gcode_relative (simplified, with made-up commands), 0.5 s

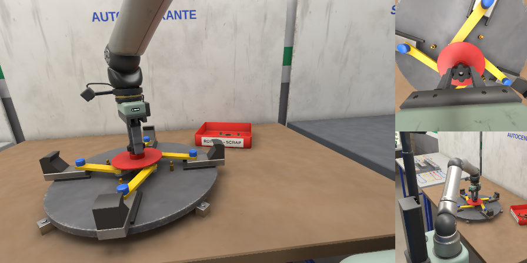R 489 459 105, 0 0 -100, 91 42 0, 42. Camera -4 332 287, 95 -8 -30, -9 -99 -5

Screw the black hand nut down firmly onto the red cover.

G91 G1 X0.0 Y0.0 Z0.0 A0.4 B0.2 C-32.6 S32.4
